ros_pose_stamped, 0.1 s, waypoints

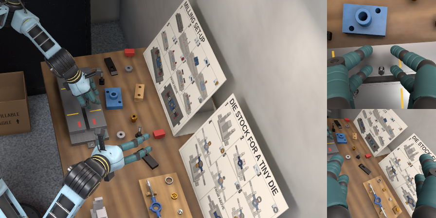R 465 -247 1198, 63 66 -40, 77 -50 39, 112, tips 19 -66 131, 19 66 131, -19 66 131, -19 -66 131. L 455 160 921, 43 -3 -90, -7 -100 0, 26, tips 19 21 131, 19 -21 131, -19 -23 131, -19 23 131. Base. Camera 224 -1083 2387, 24 60 -76, 96 -28 8
right_pose: {position: {x: 0.4649, y: -0.2470, z: 1.1984}, orientation: {x: -0.678, y: -0.491, z: -0.537, w: 0.100}}
right_gripper: {position: 0.1117}
right_thumb: {thumb_x: 0.0186, thumb_y: -0.0659, thumb_z: 0.1312}
right_index: {index_x: 0.0186, index_y: 0.0657, index_z: 0.1312}
right_middle: {middle_x: -0.0186, middle_y: 0.0657, middle_z: 0.1312}
right_ring: {ring_x: -0.0186, ring_y: -0.0657, ring_z: 0.1312}
left_pose: {position: {x: 0.4548, y: 0.1602, z: 0.9207}, orientation: {x: 0.975, y: -0.037, z: 0.221, w: 0.008}}
left_gripper: {position: 0.0260}
left_thumb: {thumb_x: 0.0186, thumb_y: 0.0211, thumb_z: 0.1311}
left_index: {index_x: 0.0186, index_y: -0.0211, index_z: 0.1311}
left_middle: {middle_x: -0.0186, middle_y: -0.0230, middle_z: 0.1307}
left_ring: {ring_x: -0.0186, ring_y: 0.0231, ring_z: 0.1308}
base: {forward: 0.0000, left: 0.0000, turn_left: 0.000}

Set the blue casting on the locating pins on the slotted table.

right_pose: {position: {x: 0.4652, y: -0.2464, z: 1.1984}, orientation: {x: -0.678, y: -0.491, z: -0.537, w: 0.100}}
left_pose: {position: {x: 0.4631, y: 0.1626, z: 0.9514}, orientation: {x: 0.978, y: 0.011, z: 0.208, w: 0.019}}
left_gripper: {position: 0.0790}
left_thumb: {thumb_x: 0.0186, thumb_y: 0.0492, thumb_z: 0.1312}
left_index: {index_x: 0.0186, index_y: -0.0496, index_z: 0.1312}
left_middle: {middle_x: -0.0186, middle_y: -0.0493, middle_z: 0.1310}
left_ring: {ring_x: -0.0186, ring_y: 0.0494, ring_z: 0.1311}
base: {forward: 0.0001, left: -0.0001, turn_left: 0.000}
